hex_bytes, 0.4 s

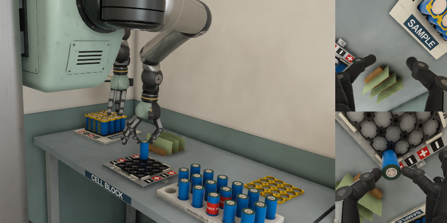R -61 419 1216, -7 100 2, -97 -6 -23, 30, tips 0 -24 144, 23 78 145, 0 24 147, -23 78 145. L -178 355 1393, 0 100 0, 6 0 100, 47, tips 0 34 145, 23 -100 132, 0 -32 147, -23 -100 132. Base. Camera 511, 1 25 97, 100 -5 0

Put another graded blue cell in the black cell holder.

97B79E5F28077F987CA2A8007918108008D378380086C8008008DA78D804802801800800800A00800800800800800800800800800800800800800800800
